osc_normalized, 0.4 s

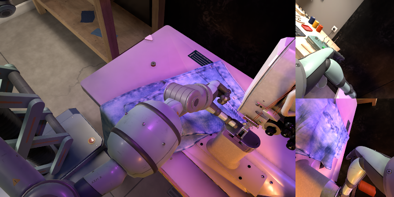R 564 -630 157, 40 -71 -58, 76 61 -23, 78, tips 3 -18 119, 16 105 124, 6 44 74, -10 40 67. L 536 82 386, 59 -77 -25, -78 -62 6, 96, tips 15 12 123, 21 -106 124, 4 -106 125, -13 -107 122. Camera 193 -689 685, 37 39 -84, 72 -69 -1

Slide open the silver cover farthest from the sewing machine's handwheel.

[0.006, 0.134, 0.001, 0.000, 0.000, 0.000, -0.30, 0.058, 0.036, 0.007, 0.000, 0.000, 0.000, 0.000, 0.000, 0.000, 0.000, 0.000, 0.000, 0.000, 0.000, 0.000, 0.000, 0.000, 0.000, -1.00, 0.000, 0.000, 0.000, 0.000, 0.000, 0.000, 0.000, 0.000, 0.000, 0.000, 0.000, 0.000]
